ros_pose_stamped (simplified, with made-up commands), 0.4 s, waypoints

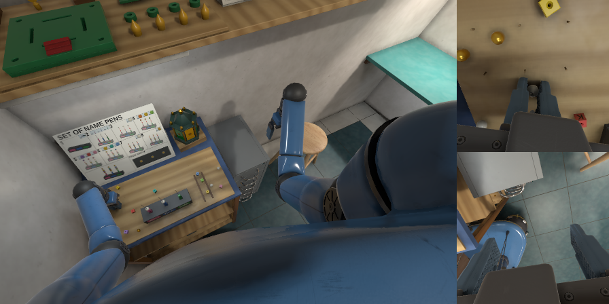R 485 -415 226, 0 0 -100, 0 -100 0, 94. L 492 381 22, 0 0 -100, -17 -99 0, 15. Base. Camera 92 -24 927, 47 -18 -87, -35 -94 0
right_pose: {position: {x: 0.4848, y: -0.4150, z: 0.2256}, orientation: {x: 1.000, y: 0.000, z: 0.000, w: 0.000}}
right_gripper: {position: 0.0940}
left_pose: {position: {x: 0.4922, y: 0.3811, z: 0.0219}, orientation: {x: -0.997, y: 0.083, z: -0.002, w: 0.002}}
left_gripper: {position: 0.0155}
base: {forward: 0.0000, left: 0.0000, turn_left: 0.000}

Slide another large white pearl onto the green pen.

right_pose: {position: {x: 0.4849, y: -0.4151, z: 0.2254}, orientation: {x: 1.000, y: 0.000, z: 0.000, w: 0.000}}
left_pose: {position: {x: 0.4922, y: 0.3798, z: 0.0264}, orientation: {x: -0.997, y: 0.083, z: -0.002, w: 0.003}}
left_gripper: {position: 0.0116}
base: {forward: -0.0001, left: 0.0001, turn_left: 0.000}
